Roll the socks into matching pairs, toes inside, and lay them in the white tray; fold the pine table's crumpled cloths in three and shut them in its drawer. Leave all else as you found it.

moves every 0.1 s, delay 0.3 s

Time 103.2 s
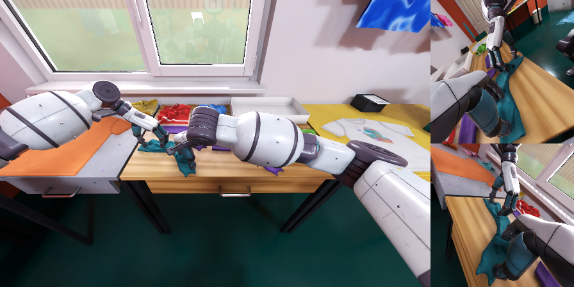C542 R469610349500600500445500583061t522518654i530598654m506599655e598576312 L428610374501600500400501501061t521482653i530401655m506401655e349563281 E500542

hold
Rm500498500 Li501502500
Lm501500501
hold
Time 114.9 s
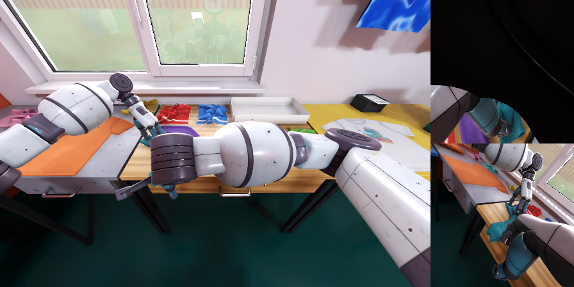C542 R459605318500600500452501588060t522518654i530598655m506599654e584571319 L426609381500600500412500548060t521483653i530402655m506402654e364565296 E500542

R493502494511504506500e492506500
R492504493513505507500 Li499500501m499500501
R491504493515506507500
R490506494516506507500 Lt500499500
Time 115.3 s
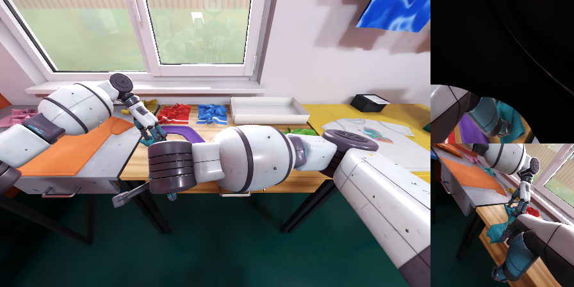C542 R458605317497600505454494588069t521513654i530602655m506602654e583572319 L426609381500600500412500548060t521482653i530402654m506402654e364565296 E500542

R491506495517505507500e484511500 Lt500499499
R492508497516505506500 Lm500499500
R493508498516505506500
R493510498517505506500 Lt500501500i501500500
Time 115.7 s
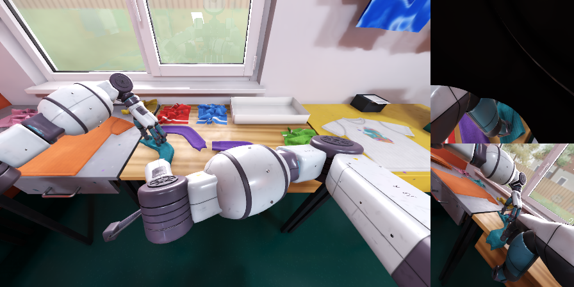C542 R453607315488595530463468587070t521513654i530603655m506603654e576578319 L426609381500600500412500548060t521482653i529402655m506402655e364565296 E500542

R494511500517506506500e481512499
R494514502517505505500e483518495
R494515504517505505500e488528489
R495516504516505504500e492534484
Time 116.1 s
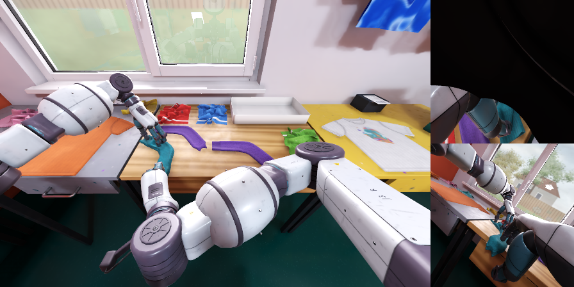C542 R450610315482583553473445579070t521513654i530603655m506603654e569584318 L426609381500600500412500548060t521482653i530402655m506402655e364565296 E500542

R496515504515504504500e496533482
R497513504512503503500e499527484 L500502500
R498510503509502502500e500520488
R499505502505501501500e501511493
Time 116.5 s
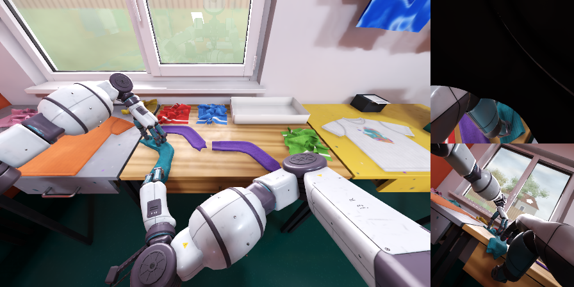C542 R448615317482567572483426565070t521513654i530603655m506603654e565596313 L426609381500600500412500548060t521482653i530402655m506402655e364565296 E500542

hold
R500501501
hold
Lm500500499
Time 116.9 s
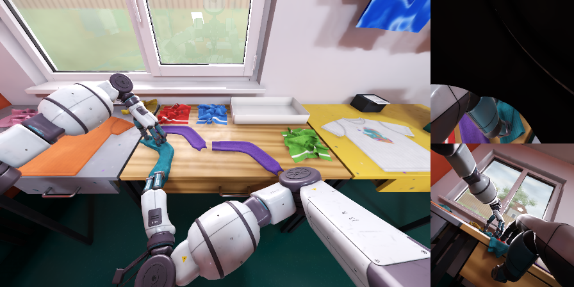C542 R447618319482558579487419557070t521513654i530603655m506603654e565602309 L426609381500600500412500548060t521482653i530402655m506402655e364565296 E500542

R499500502500501500500e499505497 Li500500499
R497501505500502500500e498510494
R494502508500503500500e495514492
R492501511500504500500e492514491 Lt500500501m500500501
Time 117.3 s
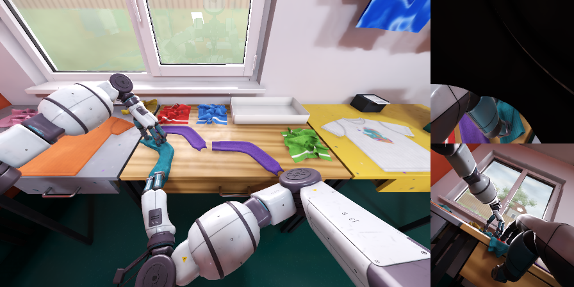C542 R447618319482558579487419557070t521513654i530603655m506603654e565603309 L426610381500600500412500548060t521482653i530402655m506402654e364565296 E500542

R491502512500504500500e493517488
R492501515500504500500e495520485 Li499500501
R494501516500504500500e498522483
R496501517501504500500e499520483
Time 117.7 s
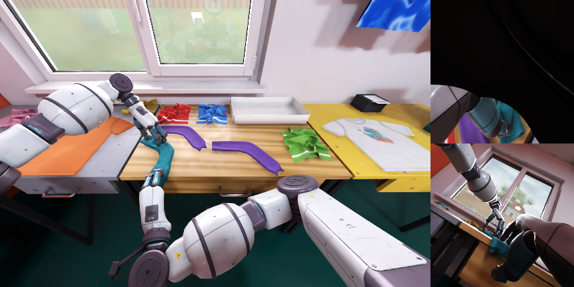C542 R444618323486559580490419558070t521513654i530603655m506603654e563609305 L426609381500600500412500548060t521482653i530402654m506402654e364565296 E500542

R497501516e500516486
R499500515500502500500e501511490
R500499512e502509492 Li501499500
R499500509e502508492
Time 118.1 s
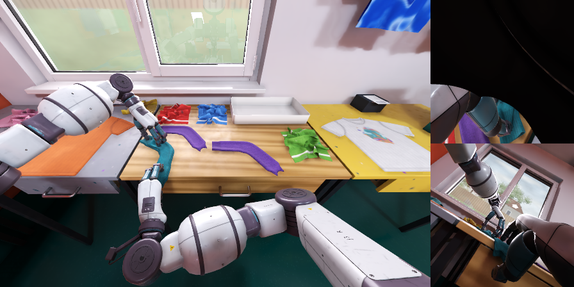C542 R442619330491558581493419558070t521513654i530603655m506603654e562617298 L426609381500600500412500548060t521482654i529402655m506402654e364565296 E500542

R500501505e502506495 Lt500500499
hold
hold
hold
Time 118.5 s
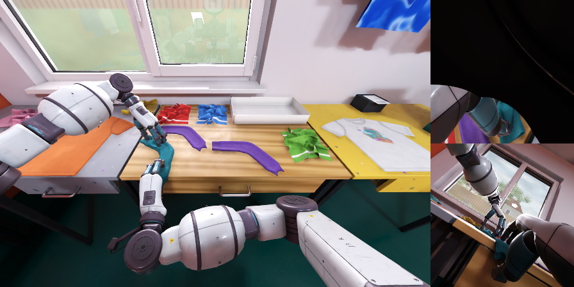C542 R442618334492559580494419558070t521513654i530603655m506603654e562620295 L426609381500600500412500548060t521482654i530402655m506402654e364565296 E500542

hold
R500499499t500502500i500499500m500499500e500504495
R500497498t500505500i500495500m500496500e500508491
R500497497t500505500m500495500e500510489
R500497498t500504500i500495500m500495500e500509491
R500498498t500504500i500495500m500495500e500506494
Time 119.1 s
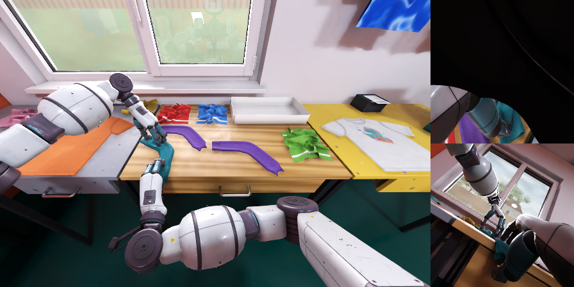C542 R442618334491559581494419558069t521513654i530603655m506603654e562621295 L426609381500600500412500548060t521482653i530402655m506402654e364565296 E500542

R500497498t500504500i500495500m500495500 Li500500501
R500497498i500495500m500495500 Lt500500501m501499501
R501498498t500504500i500495500m500495500
R501498497t500504500i500495500m500495500 Li500500499
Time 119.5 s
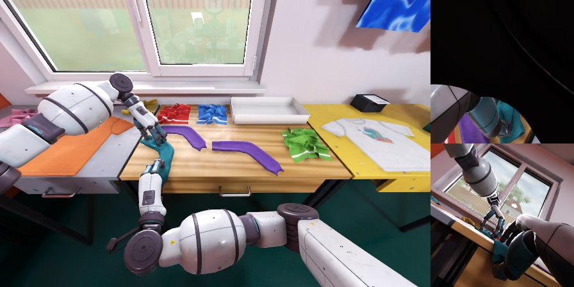C542 R442617333491559580494419558058t522518654i530596655m506597654e562624291 L426609381500600500412500548060t521482653i530402655m506402654e364565296 E500542

R500498497t500504500i500495500m500495500
R499498498t500505500i500495500m500495500
R500498498t499505500i500495500m500495500 Lm499500500
R500498498t499505500i500495500m500495500 Lt500500499
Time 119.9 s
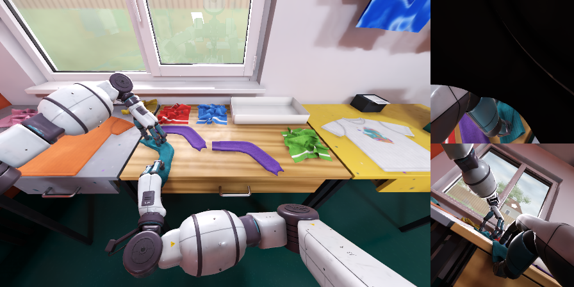C542 R442615331491559581494419558047t522523654i530590655m506591654e562624291 L426609382500600500412501548060t521482654i530402655m507401655e364565296 E500542

R500498499t500505500i500495500m500495500
R500498499t500506500i500495500m500495500
R501498499t500506500i500495500m500495500
R500499499t500506500i500495500m500495500
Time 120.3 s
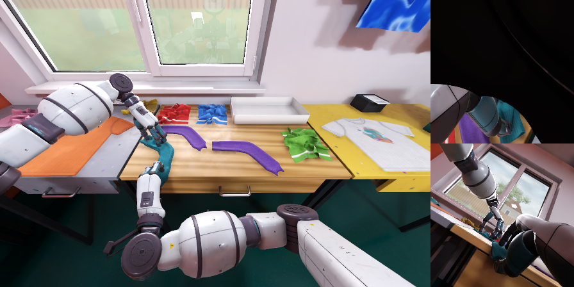C542 R442614330491559581494419558035t521528654i530584655m506585654e562625291 L426609381500600500412500548060t521482653i530402654m506402655e363565296 E500542

R500499499t500506500i500495500m500495500
R500499499t500506500i500495500m500495500 Lm500499500
R500499499t500506500i500495500m500495500
R500499499t500506500i500495500m500495500 Li500500501
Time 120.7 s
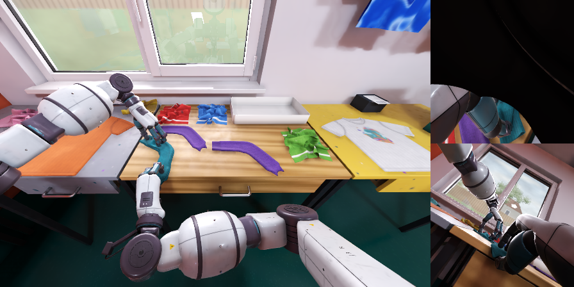C542 R442614330491559581494419558021t521536654i530577655m506578654e561625291 L426609381500600500412500548060t521482653i530402654m506402655e363565296 E500542

R500499499t500506500i500494500m500495500 Lt500500501
Rt500506500i500494500m499495500
R500499500t500506500i500494500m500495500
Rt500507499i500493499m500494499
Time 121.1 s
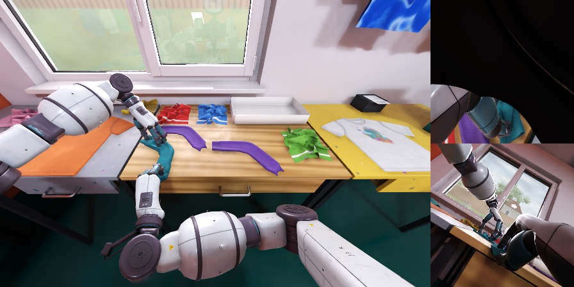C542 R442613329491559581494419558009t522542654i530572655m506572655e561625290 L426609381500600500412500548060t521482653i530402654m506401654e364565296 E500542

R500500500t500508499i500492498m500493499e500507493
Rt500504499i500496499m500493499e500511488
Rt500507498i499495499m500498499e500511488
R500501500t500513496i499491497m501496497 Lt500501499i500499499m500500499
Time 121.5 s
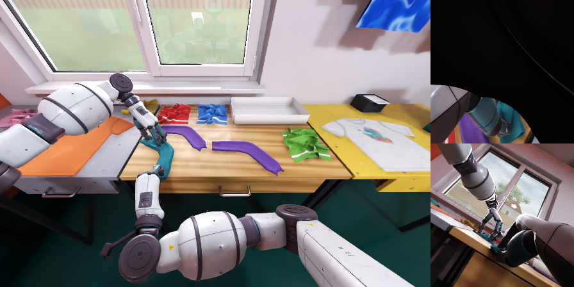C542 R442612329491558581494419558001t522545655i530567656m506567655e561626290 L426609381500600500412500548060t521482654i530402655m506401654e364565296 E500542

Rt501518495i499488496m501494497
Rt502521493i499485494m500492496
Ri499486495 Lm500500501
hold
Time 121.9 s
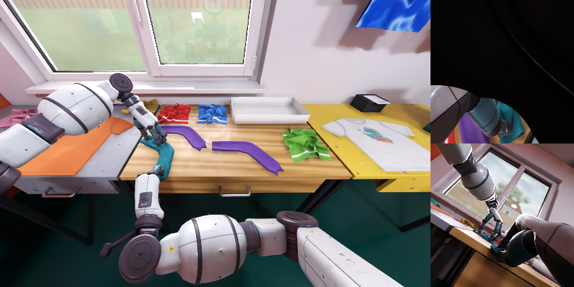C542 R442612329491559581494419558000t521546655i530567656m506567655e561628287 L426609381500600500412500548060t521482653i530402655m506401654e364565296 E500542

Rm501493497
hold
Lt501500501
hold
Li500500501
Lm500501500
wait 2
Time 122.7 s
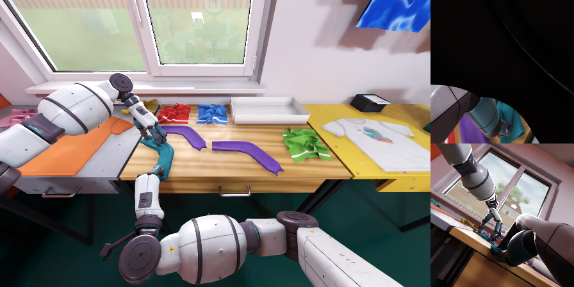C542 R442612329491558581494419558000t521547655i530567656m505566655e561628287 L426609381500600500412500548060t522482654i530402655m506402655e364565296 E500542

hold
Lt500499500
hold
Lm500500501
hold
hold
Lt500500499i500500499
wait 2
Li500499500m500500499
hold
Lt500500501
hold
R502500501499499500500 L500501500500499500500
R505498502497498500500 L499501499500497500500i500500501
R509495504493496499500 L498502497500495500500m499500501
R512493505491493498500 L498501495500492500500
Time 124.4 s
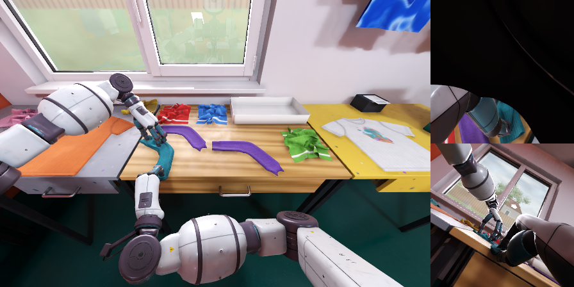C542 R442612329491559580493419558000t521547655i530567656m505566655e562628287 L426609381500600500412500548060t522482653i530402654m506402654e363565296 E500542

R515491506489491498500t501518494i499487495m501495497 L499502494500491501500t500501500
R517491507488491498500t501516495i499488496m500496498e529485509 L499502493500490501500
R517491507487491497500t501517495e529482511 L499502493500489500500m501501500
R516491508487490496500t501516495i500489496 L498502492500488500500
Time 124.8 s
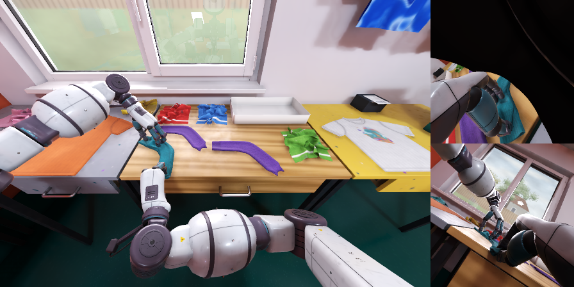C542 R447610330486568572486427567000t521546655i530567656m506565655e570625288 L425609380500600500408500539060t521482654i530402655m505401655e360565293 E500542

R516492509487490496500t501514496i500490497m501497499 L499502492500489500500m501500500
R516492509487490496500t501516495i500490496m501497498 L500502492500489500500
R515493509488490495500i499489496m501496498 L500502492500489500500
R515493510488490495500t501518495i499488496e525473513 L500502491500489500500i500499500
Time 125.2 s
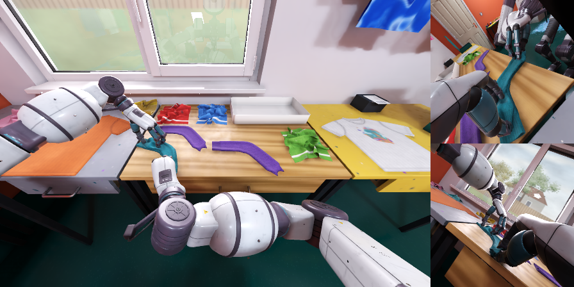C542 R454607333481581555473441576000t521546655i530567656m505565655e581618292 L425609377500600500403500523060t521483654i530402655m506402655e355566287 E500542

R515495510488489494500 L500502491500488500500t500500499i500499499
R515496510489489494500t501519494i499487495m500495498 L501502491500488500500e486495482
R516498511489489494500t501521493i499486495 L501501490500487500500
R516499512489488494500t502522493 L502501489500486500500
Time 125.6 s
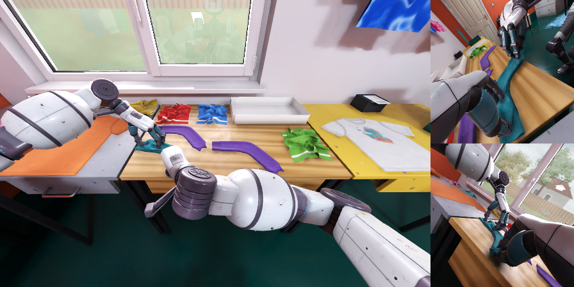C542 R460605336481591537457458580000t521546655i530566656m506565655e592607297 L425609373500600500400500507060t521483653i530402655m506402655e349566280 E500542

R517499513491487494500m500494497 L503501489500486500500t500500501i501499500
R517499514492487494500 L503501489500485500500
R517500514493486494500 L504501488500485500500
R517501514495486495500 L505501488501485500500
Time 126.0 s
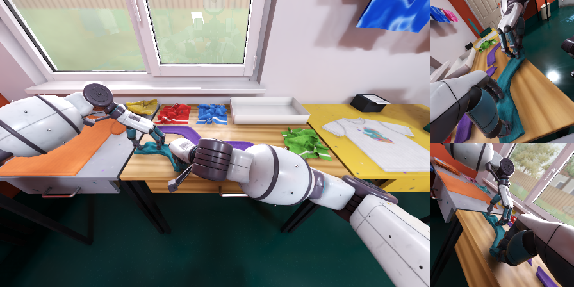C542 R466605339484596523442472577000t522547655i530567656m506565655e599599299 L425610369500600500400500490060t521482653i530402654m506402655e345564275 E500542

R516501514496487496500e519479500 L505501489501485500500i500500501
R514501513497488497500e515481500 L506501490500486500500
R511502512498490498500e510487500 L505501492500489500500
R508502509499493499500e508493499 L504501494500492499500i499500500m499501499
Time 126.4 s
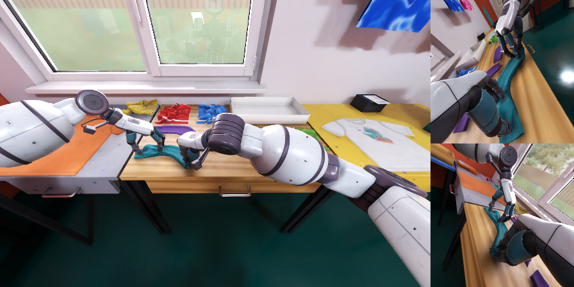C542 R474605345489599511425484564000t522546655i531567656m505564655e610587300 L427610364500600500406500466061t521482654i530401654m506401655e339562265 E500542

R506502506499496500500 L502501496500495499500
Rt501519494i499487495m501496498
R500500500t500514496i499490497m501497499
Rt500513496
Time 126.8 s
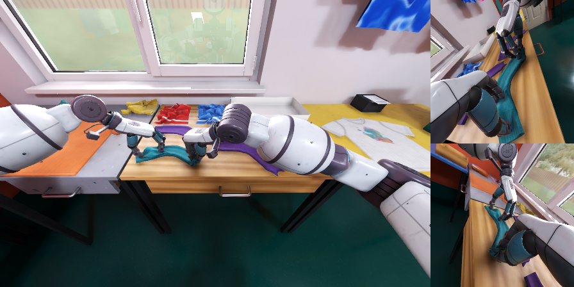C542 R478606348489599508418487555000t522546655i531567656m505564655e613583300 L429610361501600500411501454060t521482654i530401655m505402654e337560261 E500542

Li500501500m500500501
Lm501500501
Lt500500499
R500501499
Li501500500
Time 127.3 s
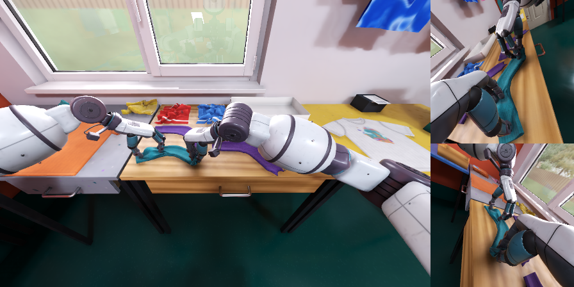C542 R478606348489599508418487555000t522546655i530566656m506564655e614583300 L429610361501600500411501454060t521482653i529402655m506402655e337560261 E500542

hold
Lm500499500
Lt500500501
L499499500
L497491500501502498500
L494483500502505495500
L488479500503508493500i499500500
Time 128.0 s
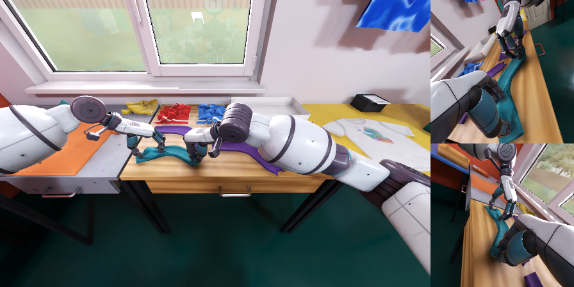C542 R478606348489599508418487555000t522546655i530566656m506564655e614583299 L429609361501600500411501454060t521482653i530402655m506401655e337560261 E500542

L480480502504510492500
L470481504504513491500e495495490
L462483506503515490500e497497494
L456486508502515491500e501501502
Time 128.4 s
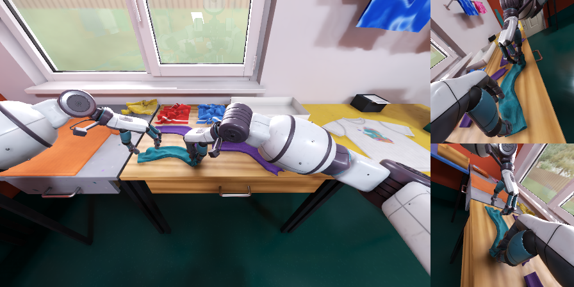C542 R478606348489599508418487555000t522546655i530566656m506564655e614583299 L424601362510599504407511464061t521482654i530402655m506401655e335559258 E500542

L456493508501515494500e504504508
L462496507500512496500
L472499505499509498500
L486500503
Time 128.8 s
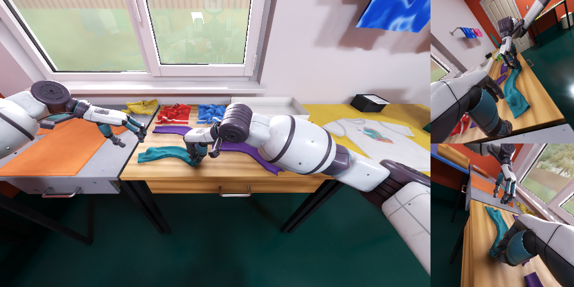C542 R478606348489599508418487555000t522546655i530566656m506564655e614583299 L408596365523597505404524485061t521482654i529402655m506401655e335559257 E500542

hold
L500500500
hold
R499499501499500499500 L500500500500500500500
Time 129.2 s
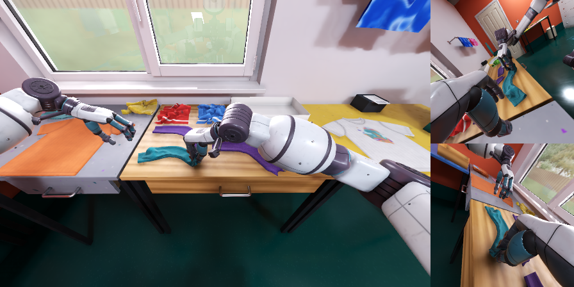C542 R478606348489599508418487555000t522546655i530566656m506564655e614583299 L401595366526597502404526493061t521482654i529402655m506401655e336560260 E500542

R498499501498500497500
R496498502496500494500
R495497504494500491500
R492496505492500489500t500515496
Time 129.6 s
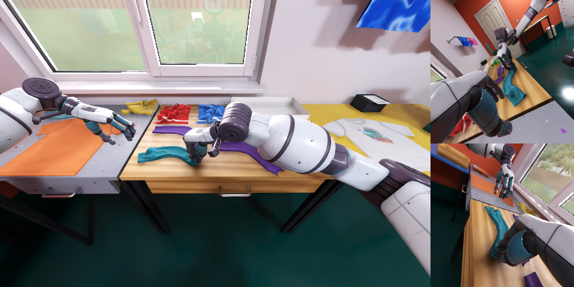C542 R478606348491599506418489556000t522546655i530566656m506564655e612582301 L401595366526597502404526493061t521482654i529402655m506401655e336560260 E500542

R491496506491500487500t501517495i499489496m500497498
R489497506491500485500t501518495i499488496m500496498
R489499506490499484500t501520494i499487496
R488500507490499485500t501521493i499486495m501496498
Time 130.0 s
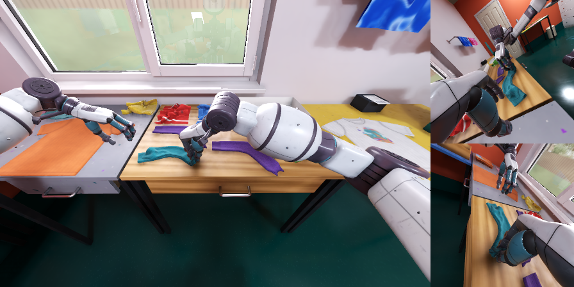C542 R476605350506600496417507556000t522546655i530566656m506564655e603576309 L401595366526597502404526493061t521482654i529402655m506401655e336560260 E500542

R487501508490500485500t501522493i499485495m501495498
R487503508490500484500
R486504508491500485500
R486506508491500486500
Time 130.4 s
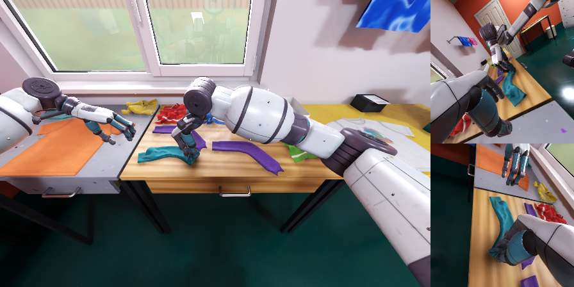C542 R472604352528594481422533552000t522546655i530566656m506564655e586568319 L401595366526597502404526493061t521482654i529402655m506401655e336560260 E500542

R488507507492500488500t501524492
R491509506494500490500e470491507 L500500500
R494509504496500493500t501523493
R496508503498499495500t501518495i499490497m500497499
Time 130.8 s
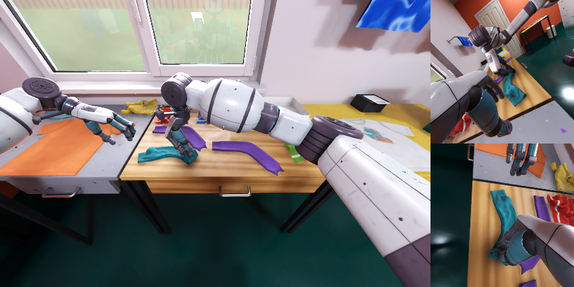C542 R467606355546583469431555546000t522545655i531564655m506563654e568563325 L401595366526597502404526493061t521482654i529402655m506401655e336560260 E500542

Rt500516496i499492497m500498499
hold
hold
hold
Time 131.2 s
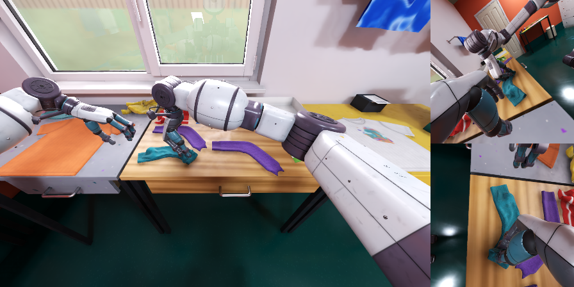C542 R466609356552578466435563543000t522545655i531565656m506563655e562562326 L401595366526597502404526493061t521482654i529402655m506401655e336560260 E500542

hold
hold
R500500500501500502500t501514496i499491497m500498499
R500499501502501504500t500506497i499498499m500504499
R499499501504501506500t500493498i499510500m500514500
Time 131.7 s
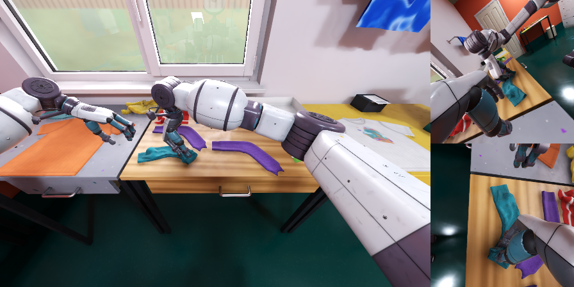C542 R466609356552578466435562544000t521546655i531566656m506564655e562562326 L401595366526597502404526493061t521482654i529402655m506401655e336560260 E500542

R499499501505500507500t500487498i499516499m500515499
R498498501506500509500t501485499i500519500m500517501
R499499502506500510500t500491499i500515498m500515501
R499500502506500510500t500497500i500511499m500512501
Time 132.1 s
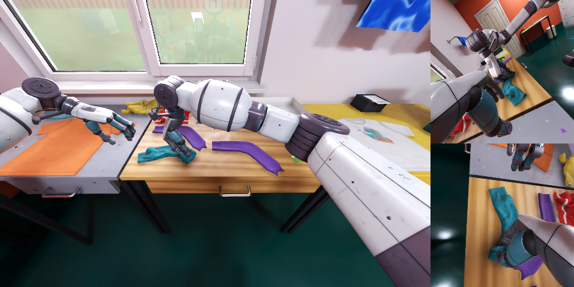C542 R465608357546584470431555547011t521541654i530573655m506573653e566563325 L401595366526597502404526493061t521482654i529402655m506401655e336560260 E500542

R499501502506500510500i500508499
R499501501507500511500
R500501501507500511500i500503501m500503501
R500501500507500510500i500501501m500501501
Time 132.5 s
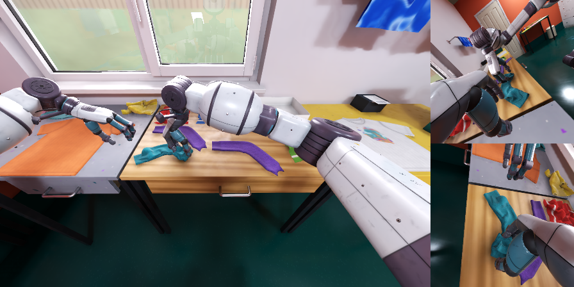C542 R464608358533592478424540551034t521532653i530587653m506586654e574567323 L401595366526597502404526493061t521482654i529402655m506401655e336560260 E500542

R499501501506500510500i500499501m500500501e520509492
R499501501506500510500i500498501m500498501
R500501501505500509500i500496501
R500501500504500507500i500496500m500497500
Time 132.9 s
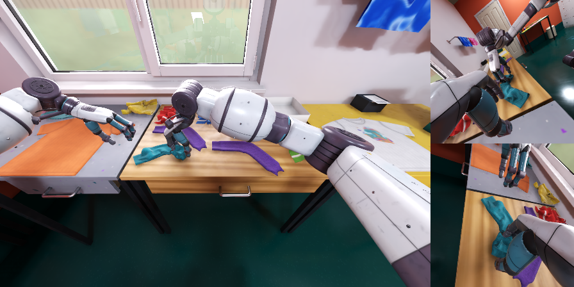C542 R463608358519597488419523554035t521533653i530588654m506588655e582571320 L401595366526597502404526493061t521482654i529402655m506401655e336560260 E500542

R500500500503500505500m500497499
Ri500498500
hold
R500500500
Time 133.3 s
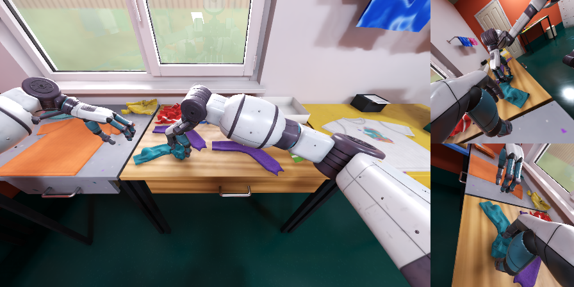C542 R462608359509599494417510555032t521533653i530584655m506585655e588575316 L401595366526597502404526493061t521482654i529402655m506401655e336560260 E500542

hold
Rt500498500i500502500m500501500
R500500500501500500500t500495500i500505500m500505500
R499499501501500501500t500492500i500509500m500508500
R498499501501500502500t500490500i500510500m500510500
R498498502502500502500t500492500i500508500m500508500
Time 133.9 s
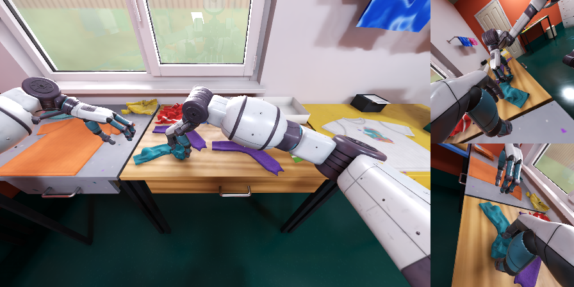C542 R462608359508600495417510555034t521531653i530585655m506585654e588575316 L401595366526597502404526493061t521482654i529402655m506401655e336560260 E500542

R498498502502500503500
R498498501503500504500
R499499500503500505500
R500500499504500506500
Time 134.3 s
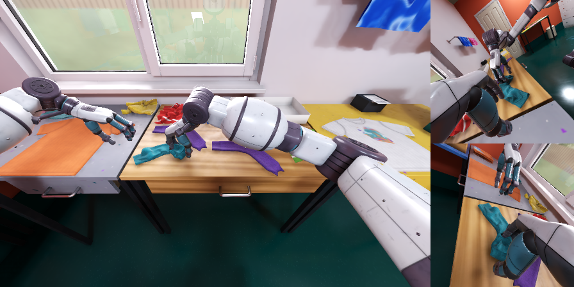C542 R461607359505600497417506555054t521521653i530596655m506596654e589576316 L401595366526597502404526493061t521482654i529402655m506401655e336560260 E500542

R501500499504500507500
R502500499505500507500
R503499500505500508500
R502499499506500509500
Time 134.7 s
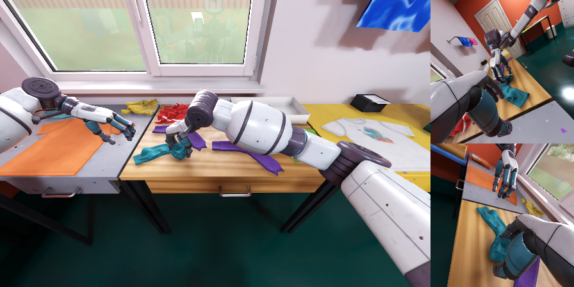C542 R461607359498600502417497555055t521520653i530596655m506596654e591579314 L401595366526597502404526493061t521482654i529402655m506401655e336560260 E500542

R503500498507500510500
R503500497507500511500
R504500498507500511500
R505500498508500512500
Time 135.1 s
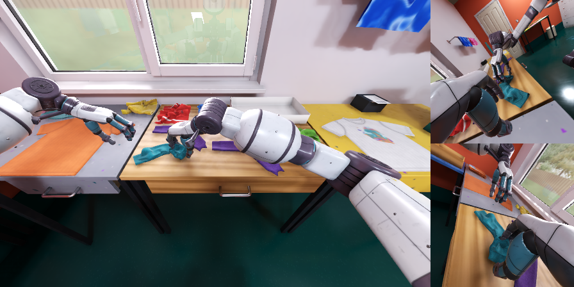C542 R461607359484598511418481554055t521520653i530596655m506596654e599586307 L401595366526597502404526493061t521482654i529402655m506401655e336560260 E500542

R506500496509500513500e521520475
R507500495509500514500
R507500495508500513500
R507501496508500512500
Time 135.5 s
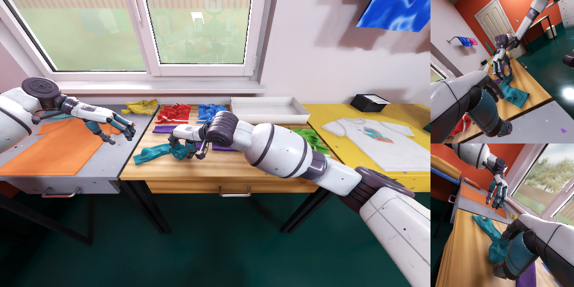C542 R462606359468592522423461551055t521520653i530596655m506596654e607594298 L401595366526597502404526493061t521482654i529402655m506401655e336560260 E500542

R505500497507500510500
R504501498505500508500
R502501499t500499500
hold
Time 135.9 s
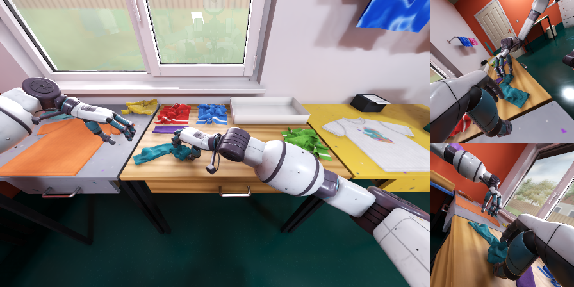C542 R464605357453582532432443546055t521521653i530596655m506596654e612603287 L401595366526597502404526493061t521482654i529402655m506401655e336560260 E500542

Rt500498500
Rt500498500
hold
Rt500497500
